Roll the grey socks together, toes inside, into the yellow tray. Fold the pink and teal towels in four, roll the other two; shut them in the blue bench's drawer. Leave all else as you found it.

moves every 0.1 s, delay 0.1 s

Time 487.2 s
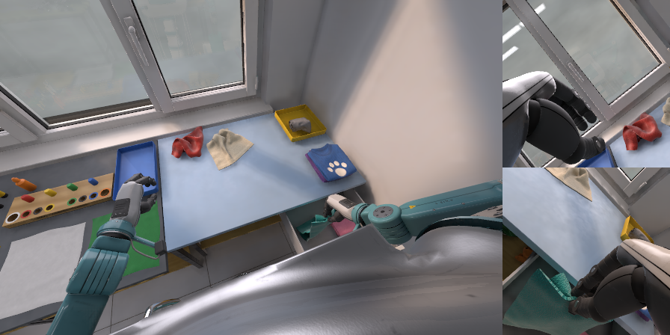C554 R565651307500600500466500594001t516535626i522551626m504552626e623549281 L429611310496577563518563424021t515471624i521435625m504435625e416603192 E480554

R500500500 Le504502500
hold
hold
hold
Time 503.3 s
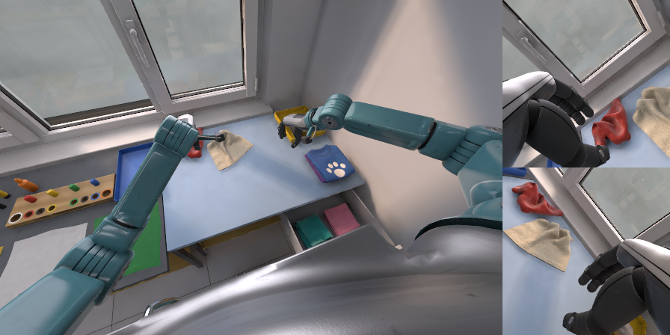C554 R530618369497600505441494580042t515518624i521575626m504576626e604562303 L454605355498597525537524410042t515482624i521425625m504425625e430590261 E480554

R465480537500493500500 L515497523495498499500e510472526
R464481538500493500500 L515497523495498498500e512470525
R464483539500492501500 L515497523495498498500e515468524
R465486540499491502500 L515497523495498498500e518466522
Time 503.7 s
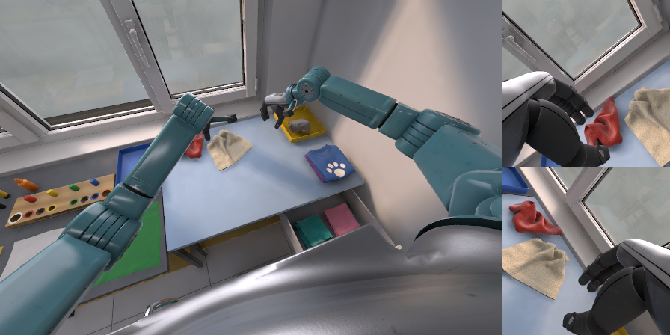C554 R515609384495600504432494573042t515518624i521575626m504576626e586563315 L460604364499599516541515410042t515482624i521425625m504425625e435578272 E480554

R467487539499492502500 L514497522495498498500e521464520
R472490532499493502500 L511497519496498499500e521467514
R479492524500495501500 L508497514498499499500e519474510
R489496513500497501500 L505499507e510486506
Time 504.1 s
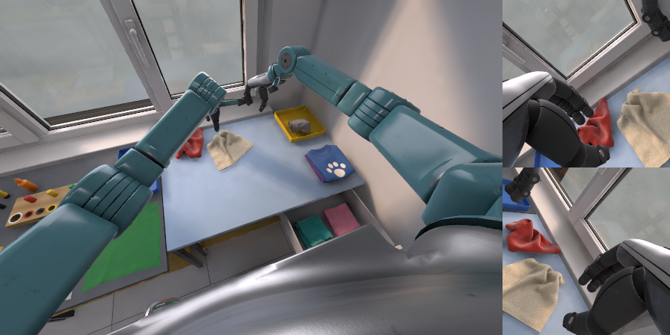C554 R501604400492600500424494564042t515518624i521575626m504576626e561557324 L466603373500600509544508410042t515482624i521425625m504425625e444563281 E480554

L502499502500500500500e503496502
Le501501500
hold
hold
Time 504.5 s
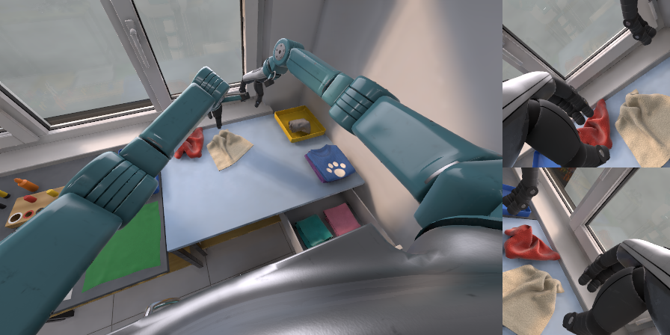C554 R498602403491600500422493562042t515518624i521575626m504576626e553554326 L467602375501600508544507410042t515482624i521425625m504425625e446559282 E480554

R500502500 L500502500
R500505500e500507500 L499505500e501507500
R500510500e500515500 L500510500e501514500
R500516500e501522501 L500516500e500521501
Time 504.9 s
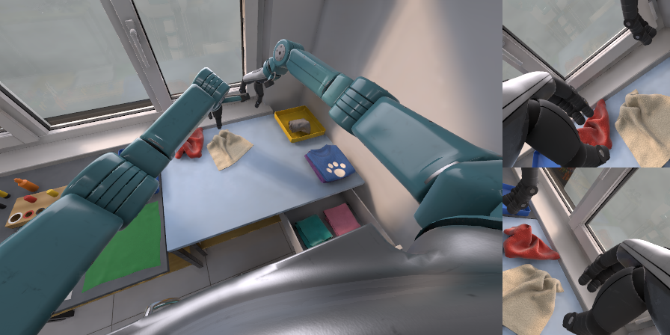C554 R498603403491600500422493562042t515518624i521575626m504576626e553555326 L468603375501600508544507410042t515482624i521425625m504425625e447560282 E480554

R500520501e502526502 L500520501e500525501
R500524501e502529502 L500524500e501529501
R500526500e502529502 L500525500499500500500e501529501
R500524500500500499500e503529502 L500524500e500528501
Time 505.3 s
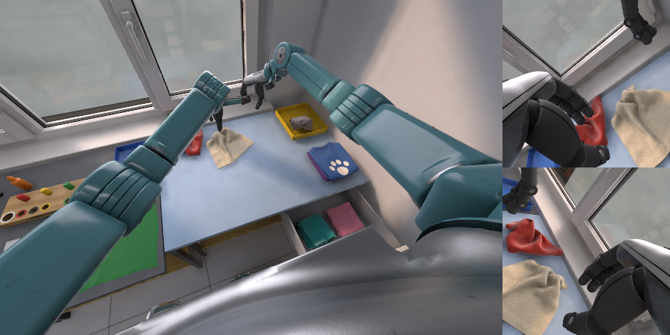C554 R499604401491600500422493562042t515518624i521575626m504576626e554558324 L468604373501600508544507410042t515482624i521425625m504425625e448563280 E480554

R500521500e503528503 L500522500e498529502
R500521500e504528503 L500521500e498529502
R500522500e504528503 L499522500e498529502
R500522500e504528503 L499522501e499529502
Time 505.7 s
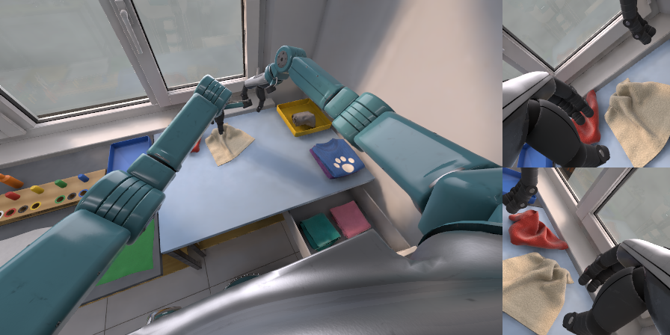C554 R500605398492600500422494562042t515518624i521575626m504576626e557561322 L469605370501600507544506410042t515482624i521425625m504425625e448566278 E480554

R500523501e504528503 L500523501e499529502
R500521500e504528503 L500521500e499529502
R500522500499500500500e503528503 L500521500e499529502
R500522500e503528503 L500522500e499530502
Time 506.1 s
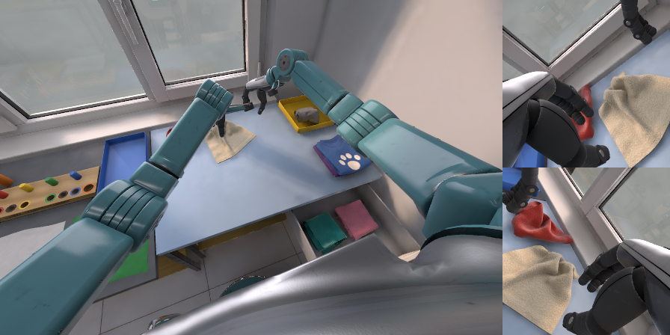C554 R501605396492600500422494563042t515518624i521575626m504576626e560565321 L470605368501600507544506410042t515482624i521425625m504425625e449570276 E480554

R500522500e504529503 L500522500e499530502
R500521500e505529503 L500521500e499529502
R500521500e505528503 L500521500e499529502
R500522500e504529503 L500523500e500530502
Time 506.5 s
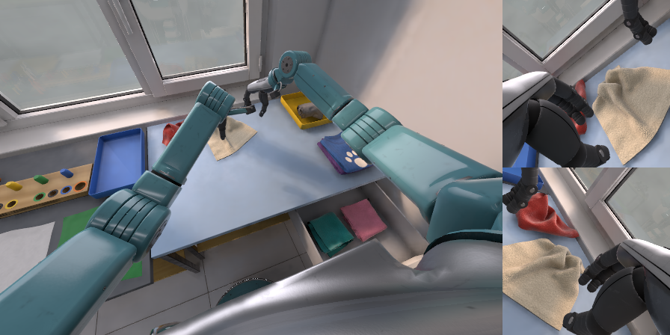C554 R502605392492600499422494563042t515518624i521575626m504576626e563566318 L472605364501600507544506410042t515482624i521425625m504425625e450572273 E480554

R500522500e504529503 L500522500e500530502
R500521500e504528503 L500521500e501529502
R500520500e504527503 L500520500e501528502
R500520500e504527503 L500520500e501528502
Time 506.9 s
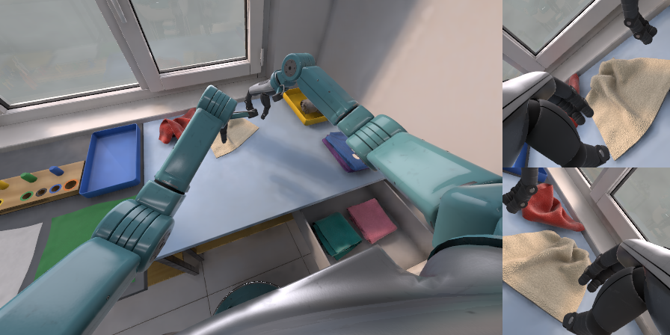C554 R504605388492600499422494563042t515518624i521575626m504576626e566569315 L473605360501600507544506410042t515482624i521425625m504425625e451576270 E480554

R500520500e504528503 L501519500e502529502
R500518500e504528504 L501518500e503529502
R500514500e504527504 L500515500e503529503
R500509500501500500500e503520503 L500510500e504521501
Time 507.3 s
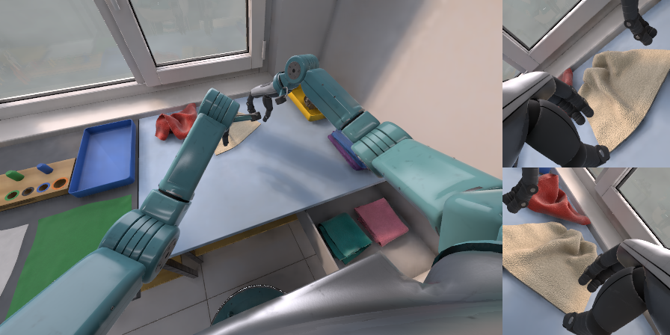C554 R505604383492600499422494563042t515518624i521575626m504576626e569571313 L475603355501600507544506410042t515482624i521425625m504425625e454578267 E480554

R500504500e501511501 L500505499501500500500e505511499
L501500499e504503498
hold
R500502500
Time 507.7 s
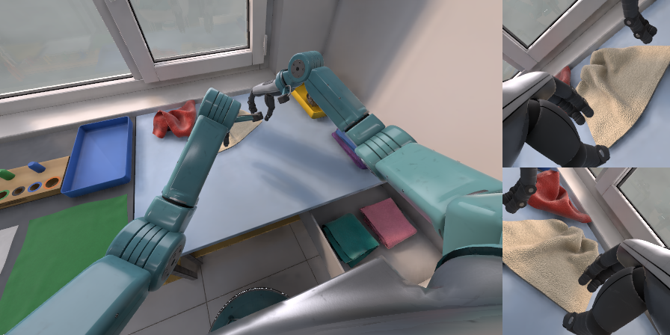C554 R506601381492600501422493563042t515518624i521575626m504576626e570572311 L475601353501600508544507410042t515482624i521425625m504425625e456580265 E480554

hold
hold
R497503502 L499503503
R495506505 L497507506499499500500e495496505
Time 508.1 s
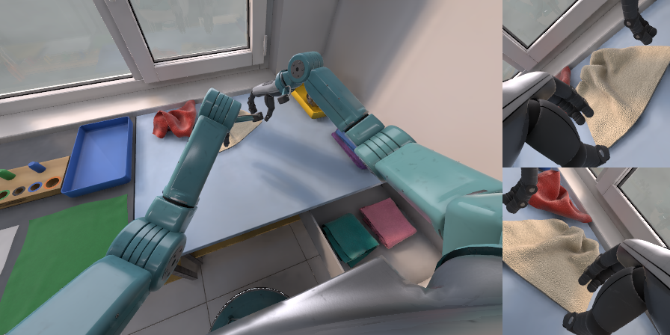C554 R506601381492600500422493563042t515518624i521575626m504576626e570572311 L476601353501600508544507410042t515482624i521425625m504425625e456580265 E480554

R491510509499500500500 L496510510e491492508
R489512512499500499500 L495512512499499499500e490489509
R488513513499500499500 L494513513499499499500e491487510
R488513513 L494514513499498499500e492487510
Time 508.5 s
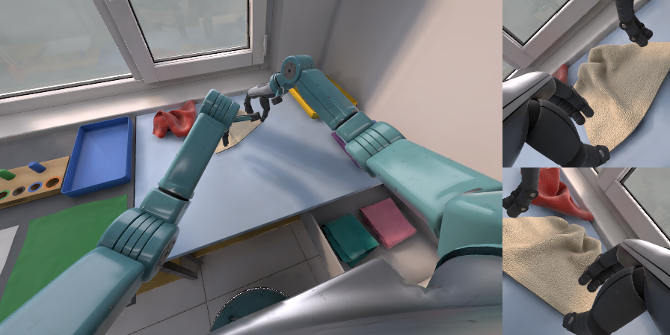C554 R502605385493600499422495562042t515518624i521575626m504576626e565571313 L474606358502600507545505411042t515482624i521425625m504425625e453577268 E480554

R488513513499500499500 L495514514499498499500e495486510
R489513513 L495514513499499499500e497486509
R491515509 L496515509499500499500e497489507
R494518506 L498517505e497493504
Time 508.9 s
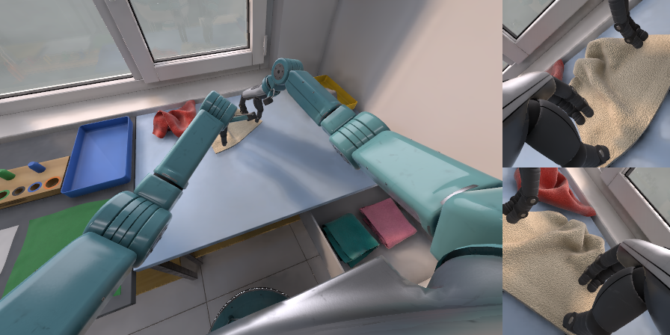C554 R497611391494600497422497563042t515518624i521575626m504576626e555567315 L472612363502600505547503412042t515482624i521425625m504425625e451571272 E480554

R498516503 L499515502e498497502
R499512501 L499511501e499499501
hold
R500503500 L500502500
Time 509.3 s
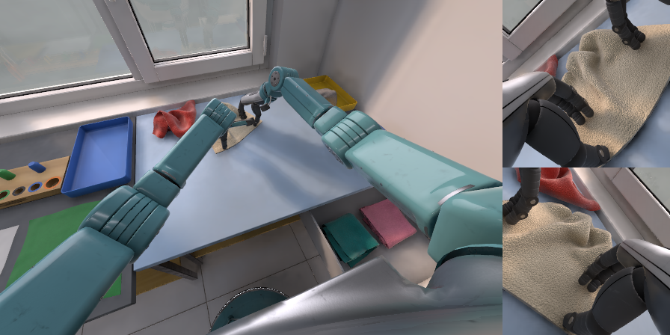C554 R496617392494600498422496563042t515518624i521575626m504576626e551566316 L471617364503600505547503412042t515482624i521425625m504425625e450569273 E480554

Lm500499501
Rt501500500
hold
Rt501506500i500493500m500495500 Lt500495500i500504500m500505500
Rt500505500
R499502501t500505500i500493500m500495500 L499503501i500504500m500505500
Rt500504500i500493499m500495500 Lt500496500i500504500m500505500
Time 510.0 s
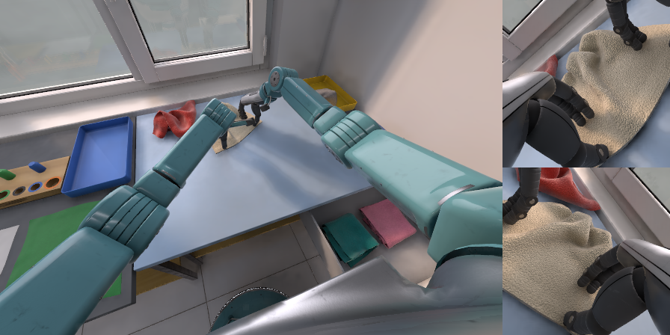C554 R496617392494600498422496563037t515520624i521571626m504573625e550566316 L471617364503600505547503412038t515480624i521427625m504427625e450569273 E480554

Rt500504500i500493499m500495500 Lt500496500i500504500m500505500
Rt500504500i500494500m500495500 Lt500496500i500504500m500505500
Rt500504500i500495500m500495500 Lt500496500i500504500m500505500
Rt500505500i500495500m500495500 Lt500496500i500504500m500505500
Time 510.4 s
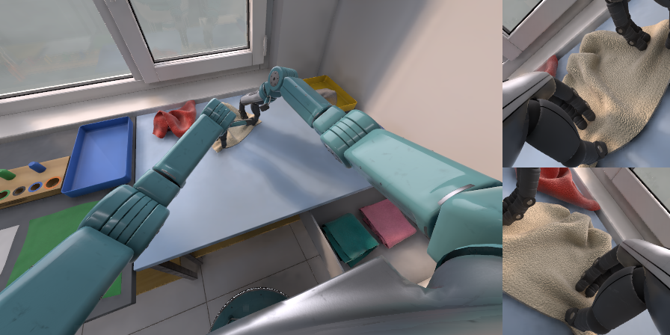C554 R496617392494600498422496563026t515524624i521563625m504567625e550566316 L471617364503600505547503412029t515476624i521432625m504433625e450568273 E480554

Rt500505500i500494500m500495500 Lt500495500i500504500m500505500
Rt500505500i500495500m500495500 Lt500495500i500504500m500505500
Rt500505500i500494500m500495500 Lt500495500i500504500m500505500
Rt500505500i500494500m500495500 Lt500495500i500504500m500505500
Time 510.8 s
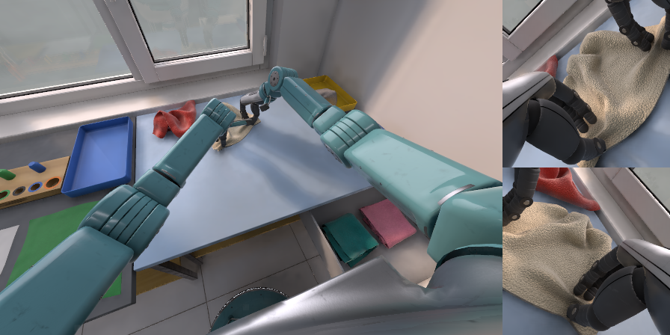C554 R496617392494600498422496563013t515530624i521556626m504560625e550566316 L471617364503600505547503412018t515471624i521437625m504440625e450568273 E480554

Rt500505500i500494499m500495500 Lt500495500i500505500m500505500
Rt500506500i500493498m500494500 Lt500494500i500505500m500505500
Rt500507499m500494499 Lt500494500i500505500m500505500
Rt500503499i500497499m500494499 Lt500493499i500505500m500505500
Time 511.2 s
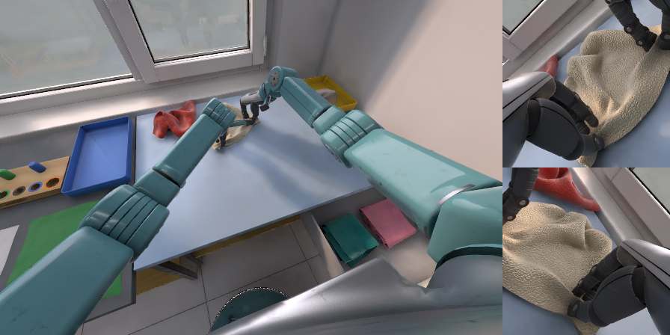C554 R496617392494600498422496563006t516532625i521552626m504555626e550566316 L471617364503600505547503412010t515468625i521442625m504444625e450568273 E480554

Ri499498499m500493499 Lt500496499i500506500m500505500
Rt500506498i499497499m501498499 Lt500497499i500506500m500506500
Rt500511497i499495498m501498498 Li500507499
Rt500515496i499492497m501498498 Lt501493498i500504498m500501499
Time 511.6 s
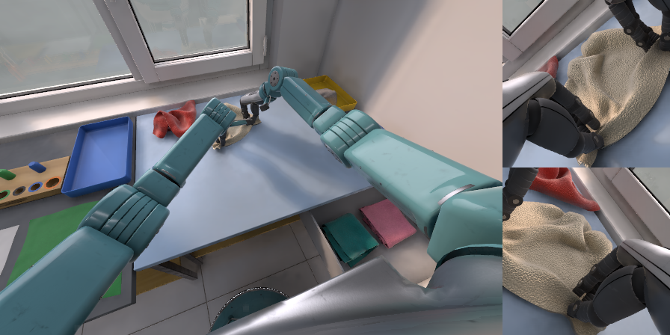C554 R496616392494600498422496563004t516532625i521551626m504550626e550566316 L471616365503600505547503412003t515467625i521447626m504450626e450568273 E480554

Rt501516496i499491497 Lt501487497i499505498m500502498
Rm500496498 Lt501483496i499507497m501503498
R500503500 Lt502483495i499508497e497499501
L499504500
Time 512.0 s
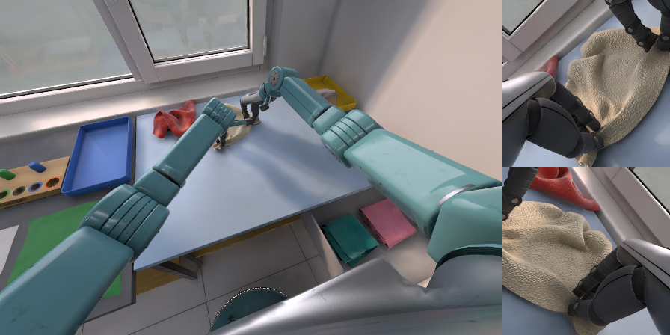C554 R496616392494600498422496563003t516533625i521551626m504552626e550566316 L471616365503600505547503412002t514466625i521449626m504450625e450568273 E480554

hold
R499503501i499491497 L499504501e498497502
Le497496502
L498504501
